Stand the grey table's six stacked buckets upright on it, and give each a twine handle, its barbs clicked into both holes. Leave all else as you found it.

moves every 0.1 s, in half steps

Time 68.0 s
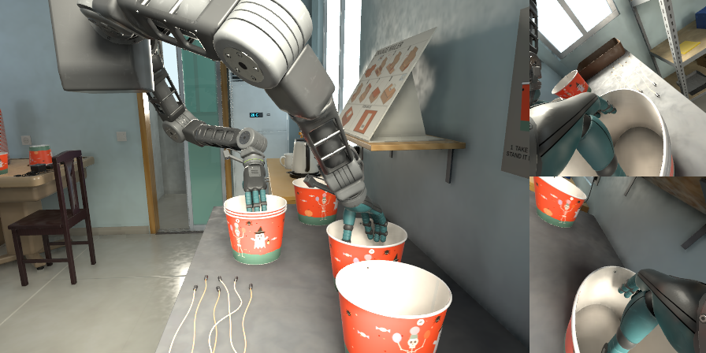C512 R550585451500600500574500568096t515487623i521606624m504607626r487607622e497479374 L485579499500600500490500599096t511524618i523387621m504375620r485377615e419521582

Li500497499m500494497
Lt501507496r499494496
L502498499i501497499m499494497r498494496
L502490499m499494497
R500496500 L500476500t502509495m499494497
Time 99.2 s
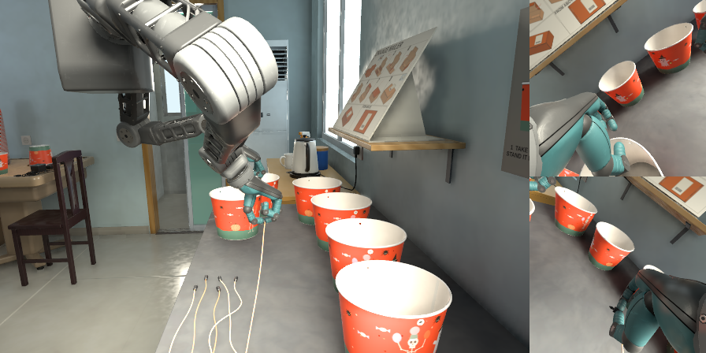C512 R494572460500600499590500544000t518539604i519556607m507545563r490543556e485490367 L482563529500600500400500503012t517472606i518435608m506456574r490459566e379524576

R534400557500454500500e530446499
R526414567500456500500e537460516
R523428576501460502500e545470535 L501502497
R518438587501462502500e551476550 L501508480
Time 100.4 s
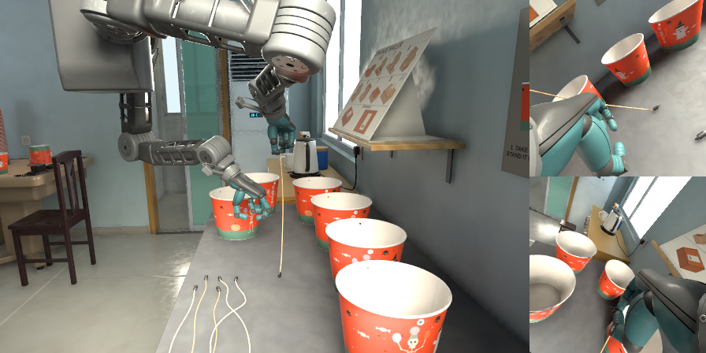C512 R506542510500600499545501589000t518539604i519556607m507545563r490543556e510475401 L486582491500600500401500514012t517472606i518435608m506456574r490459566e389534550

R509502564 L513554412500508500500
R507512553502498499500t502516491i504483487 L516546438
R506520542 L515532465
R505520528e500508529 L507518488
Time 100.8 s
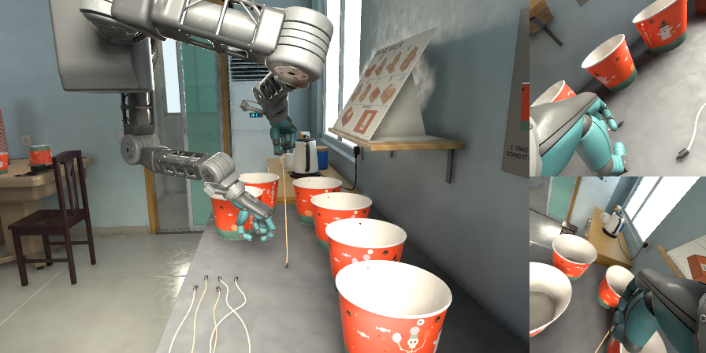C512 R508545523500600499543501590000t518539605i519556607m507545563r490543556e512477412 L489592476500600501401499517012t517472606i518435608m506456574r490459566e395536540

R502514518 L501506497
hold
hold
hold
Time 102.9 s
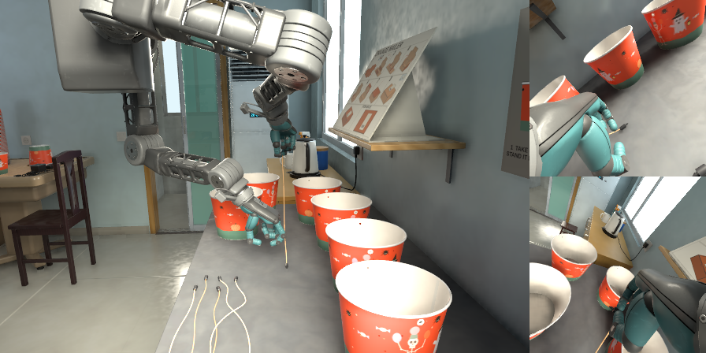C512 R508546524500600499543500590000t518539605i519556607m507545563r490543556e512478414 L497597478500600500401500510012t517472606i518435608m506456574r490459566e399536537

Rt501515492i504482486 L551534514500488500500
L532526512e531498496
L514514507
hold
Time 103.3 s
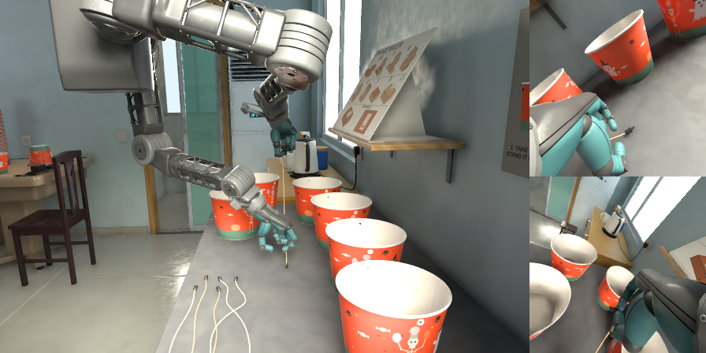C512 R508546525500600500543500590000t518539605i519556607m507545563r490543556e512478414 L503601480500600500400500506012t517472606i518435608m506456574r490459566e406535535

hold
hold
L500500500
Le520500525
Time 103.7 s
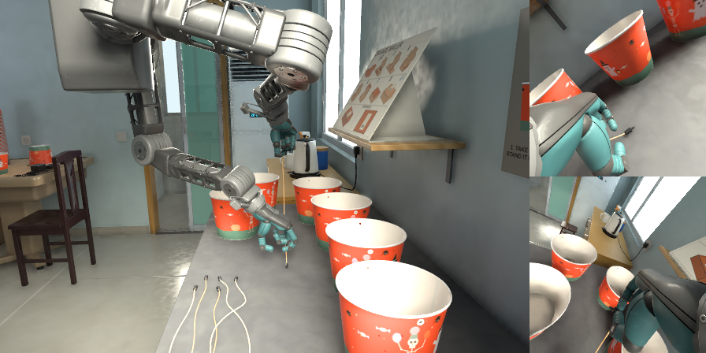C512 R508546524500600499543500590000t518539605i519556607m507545563r490543556e512478414 L503601480500600500400500506012t517472606i518435608m506456574r490459566e406535535

Le540496548
L502500503e548492557
Le553488553
L500500500e554484551
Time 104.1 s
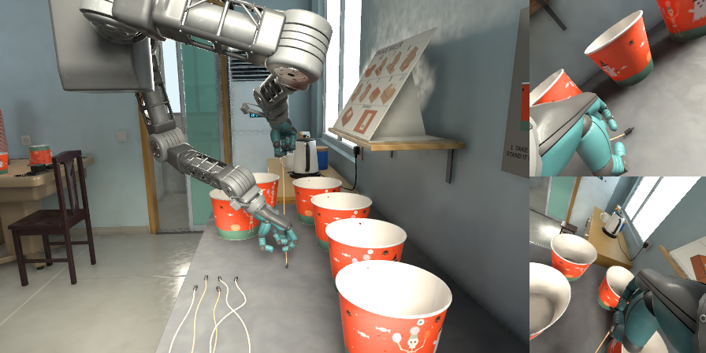C512 R508546524500600499543500590000t518539605i519556607m507545563r490543556e512478414 L503601480500600500400500507012t517472606i518435608m506456574r490459566e416534546

Le555480545
Le557478541
Le559474537
Le557472531
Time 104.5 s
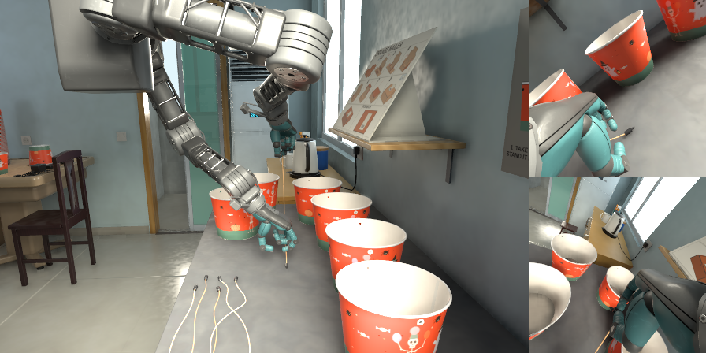C512 R508546524500600499543500590000t518539605i519556607m507545563r490543556e512478414 L503602480500600500400500506012t517472606i518435608m506456574r490459566e428529555

Le538480517
hold
hold
hold
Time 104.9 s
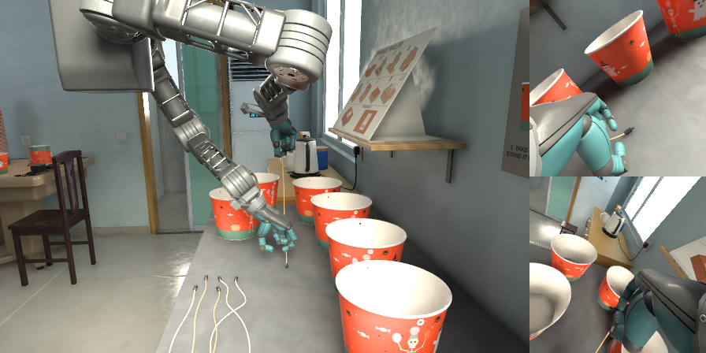C512 R508546524500600499543500590000t518539605i519556607m507545563r490543556e512478414 L503602480500600500400500507012t517472606i518435608m506456574r490459566e433527557

hold
hold
L503508491500492500500t500496500i500504500
L509518482500484500500t501495499i501505498m500500499r500500499
L517530479500480500500t500496500i500503500m500500501r500501500
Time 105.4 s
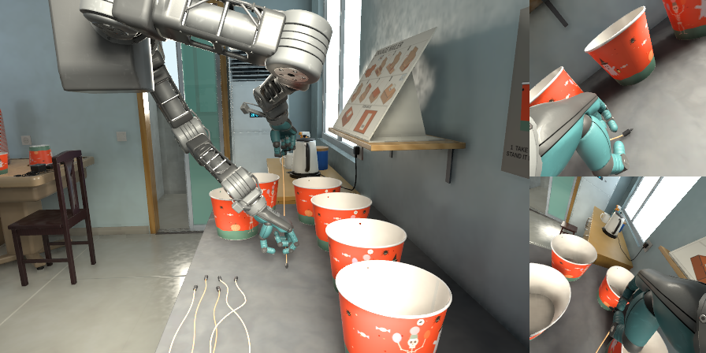C512 R508546524500600499543500590000t518539605i519556607m507545563r490543556e512478414 L504603478500600500400500501007t517469606i518437608m506456574r490459566e433527553

L521540488500482500500t501495498i501506497m500500499r500500499
L520538501500488500500t500500501i500500501m500500501r500500501
L517528508t500498499i500504499m500500499r500500499
L510518508t499502501i499497501m500500501r500500501
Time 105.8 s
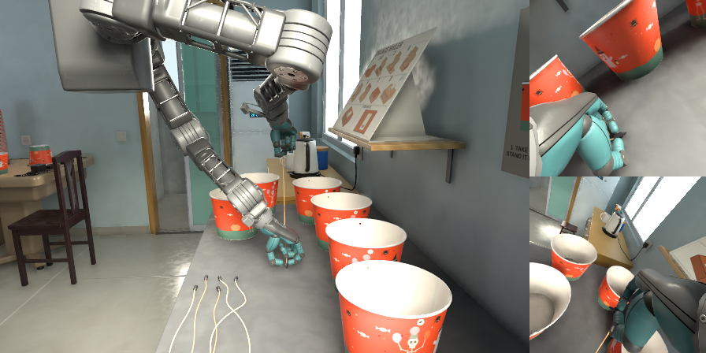C512 R508546524500600499543500590000t518539605i519556607m507545563r490543556e512478414 L509611478500600500400500491003t518466606i518440607m506456574r490460566e434528545

L506510506
Rt502515493i504482485 L502506503t500502501
Li500499501
hold
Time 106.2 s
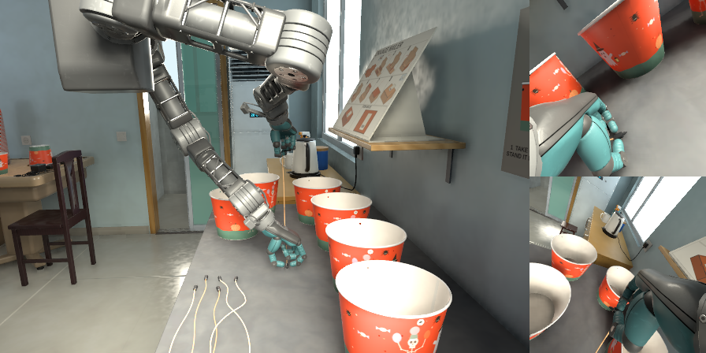C512 R508546524500600499543500590000t518539605i519556607m507545563r490543556e512478414 L509612478500600500400500492005t517467606i518439607m506456574r490460566e434528544

Li500499501
Li499498501
Lt500495500i500503501
Li500504501
hold
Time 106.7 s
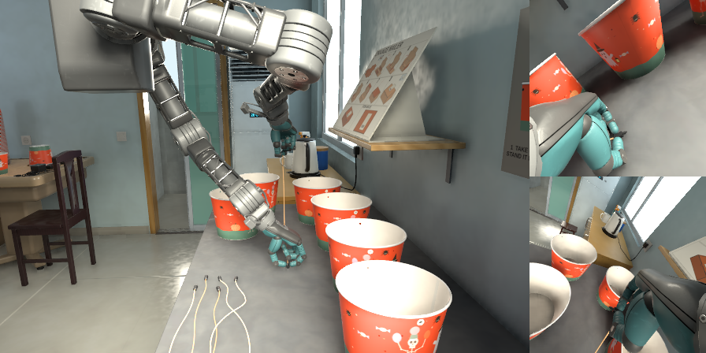C512 R508546524500600499543500590000t518539605i519556607m507545563r490543556e512478414 L510612478500600500400500491000t518464606i518442608m506456574r490460567e434528544

Li501505500
Lt500503500i500501500
Lt500495496i501507496m500500499r500500498
Lt502487491i503513491m500500497r500500497
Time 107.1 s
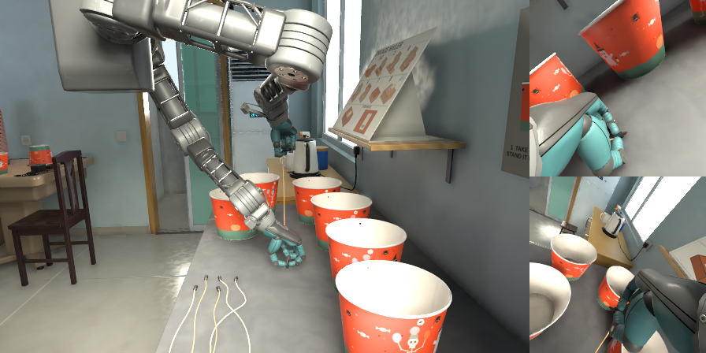C512 R508546524500600499543500590000t518539605i519556607m507545563r490543556e512478414 L510612478500600500400500491000t518463605i519444607m506456574r490460565e434528544

Lt503481488i504517488r500500497
Lt503484490m500500497r500500497
Lt502483491i504518489m500500497r500500497
L500500500m500500497r500500497
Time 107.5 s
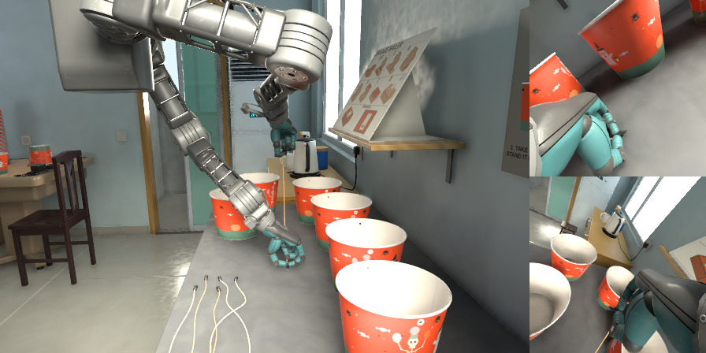C512 R508546524500600499543500590000t518539605i519556607m507545563r490543556e512478414 L510612478500600500400500491000t518462605i519445607m506456569r490460561e434528544

Lt502483490m500500497r500500497
R503502498 Li504517487m500500497r500499497
R516504492500504500500 L498500501
R530508477500510500500 L498496501t502482489m500500497r500499498
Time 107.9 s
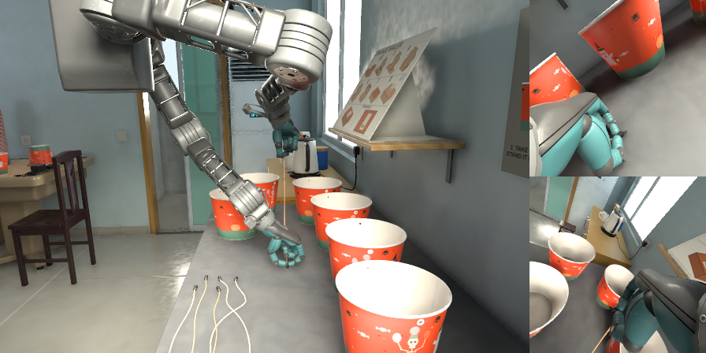C512 R511546523500600499545500589000t518539605i519556607m507545563r490543556e512478414 L509612479500600500400500491000t518462605i519445607m506456566r490459558e434528545

R537514448500524500500 L500488500e506496508
R535522420500538500500 L501480497m500499497r500499498
R529528403500550500500e480520427 L494470499
R521530399500554500500e476520429 L486458505
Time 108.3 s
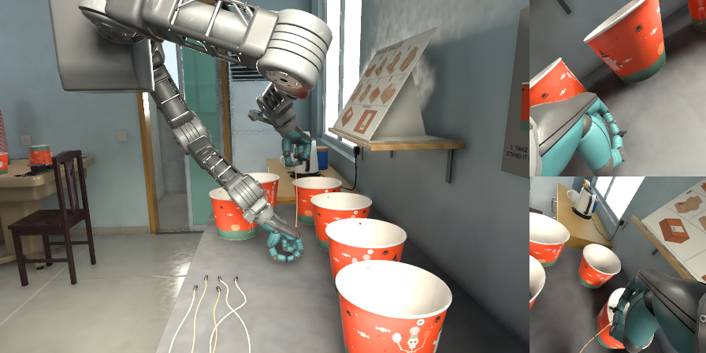C512 R517550508500600499566500575000t518539605i519556607m507545563r490543556e509481401 L509608478500600500400500492000t518462605i519445607m507455563r490458556e435528547

R518528398500556500500e472520434 L481436518
R521528399500556500500e470518438 L479418533500498500500
R520528397500552500500e469512439 L484418559500494500500
R515528398500546500500e469506439 L492428580500492500500
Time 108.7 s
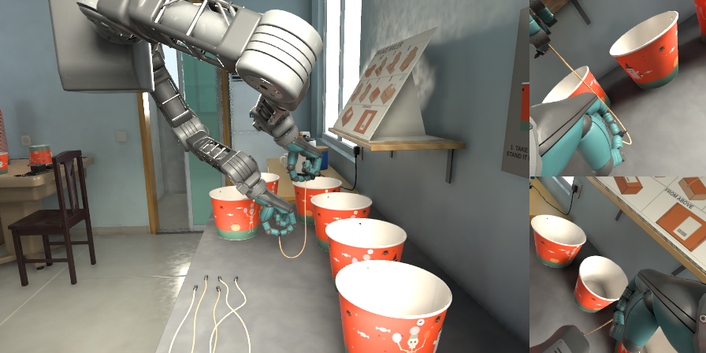C512 R521557483500600500592500538000t518539605i519556607m507545563r490543556e502484387 L504590488500600500401500489000t518462605i519445607m507455563r490458556e431526560

R510524416498532501500 L497436596501490502500
R507516442498516501500 L499442602501490502500
R503508472 L499440602500490500500e478466578
L497436599500490500500e479462577
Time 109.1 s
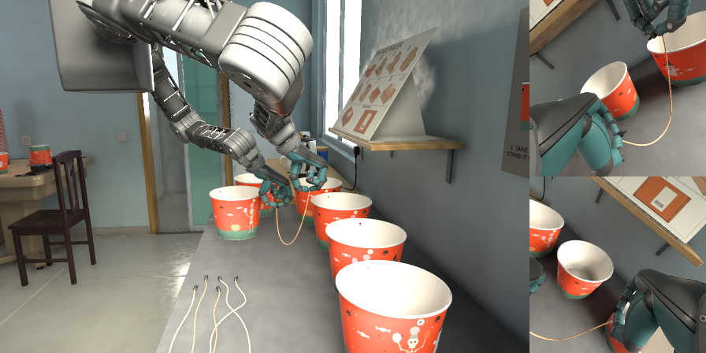C512 R522560472500600500596500528000t518539605i519556607m507545563r490543556e497484378 L504577510500600499402500481000t518462605i519445607m507455563r490458556e426521578

R500500500499500498500 L498434598502488499500e476460572
R500500500t501514493i504482484 L497436596501490502500
L498442598501492502500
L502450595500492500500
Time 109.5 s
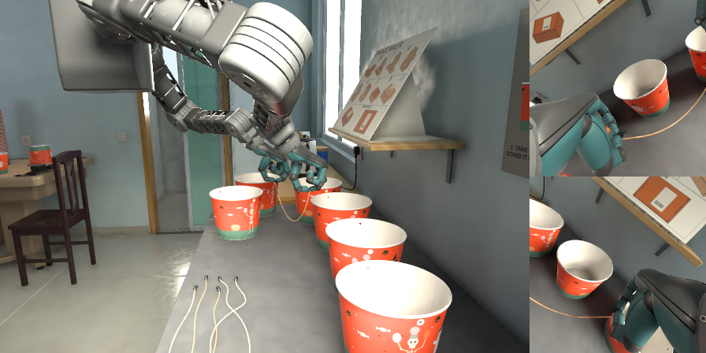C512 R522560472500600500596500528000t518539605i519556607m507545563r490543556e497484378 L504563531500600500403500474000t518462605i519445607m507455563r490458556e420512593

L503464573
L504480548
L502492525
hold
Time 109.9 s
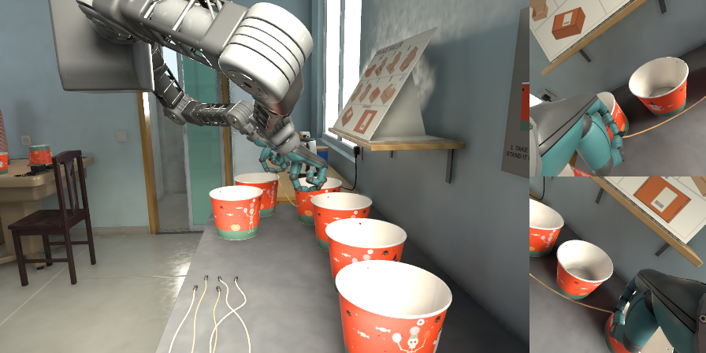C512 R522560472500600499596500528000t518539605i519556607m507545563r490543556e497484378 L504559540500600500404500473000t518462605i519445607m507455563r490458556e416506600

hold
Lt502483490i504518486r500499500
hold
hold
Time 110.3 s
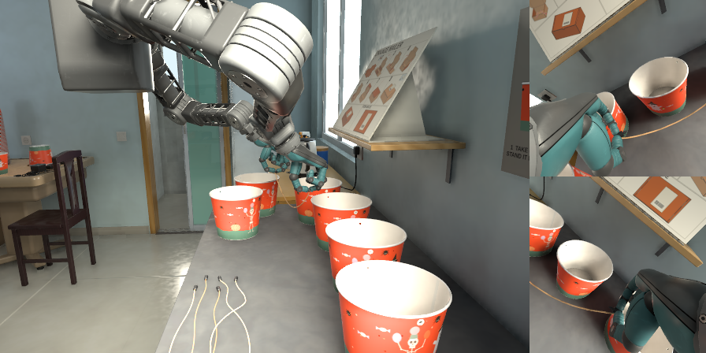C512 R523560472500600499596500528000t518539605i519556607m507545563r490543556e497484378 L504559540500600500404500473000t518462605i519445607m507455563r490457556e416506600

B500500501
B500500511
B500500528
B499500543
